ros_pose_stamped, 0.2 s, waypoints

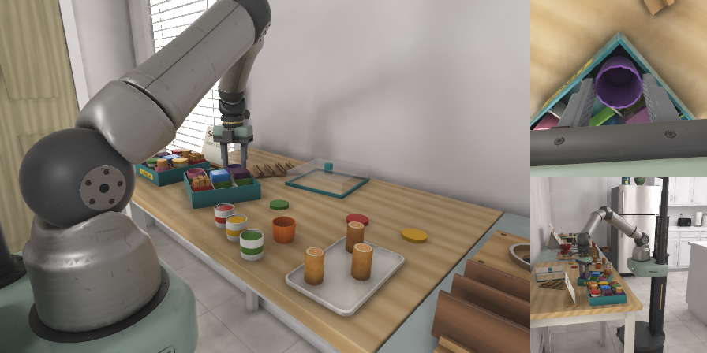R 527 363 62, 1 0 -100, 50 -86 0, 49. Base. Camera -39 -409 339, 63 71 -31, 74 -67 -1
pose: {position: {x: 0.5270, y: 0.3628, z: 0.0619}, orientation: {x: 0.965, y: 0.261, z: 0.003, w: 0.000}}
gripper: {position: 0.0490}
base: {forward: 0.0000, left: 0.0000, turn_left: 0.000}

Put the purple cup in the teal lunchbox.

pose: {position: {x: 0.5270, y: 0.3628, z: 0.0622}, orientation: {x: 0.964, y: 0.265, z: 0.007, w: -0.002}}
gripper: {position: 0.0640}
base: {forward: 0.0001, left: 0.0002, turn_left: 0.000}
